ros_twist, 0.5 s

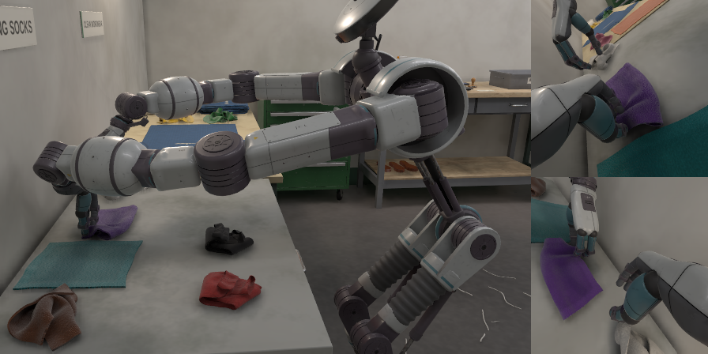R 908 -253 901, 0 0 -100, 86 50 0, 49, tips 21 23 153, 30 93 154, 6 93 154. L 924 -35 829, 0 0 -100, 9 100 0, 25, tips 21 -36 153, 30 -82 154, 5 -80 154. Base. Camera 586 1332 1394, -12 -95 -30, -99 12 1

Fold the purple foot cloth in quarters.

right_twist: {linear: {x: 0.000, y: 0.000, z: 0.000}, angular: {x: 0.00, y: 0.00, z: 0.00}}
right_gripper: {position: 0.050}
right_thumb: {thumb_x: 0.000, thumb_y: 0.000, thumb_z: 0.000}
right_index: {index_x: 0.000, index_y: 0.000, index_z: 0.000}
right_middle: {middle_x: 0.000, middle_y: 0.000, middle_z: 0.000}
left_twist: {linear: {x: 0.000, y: 0.007, z: -0.001}, angular: {x: 0.00, y: 0.00, z: 0.00}}
left_gripper: {position: 0.038}
left_thumb: {thumb_x: 0.000, thumb_y: 0.014, thumb_z: 0.000}
left_index: {index_x: -0.001, index_y: -0.017, index_z: 0.001}
left_middle: {middle_x: 0.000, middle_y: -0.016, middle_z: 0.000}
cmd_vel: {linear: {x: 0.000, y: 0.000}, angular: {z: 0.000}}
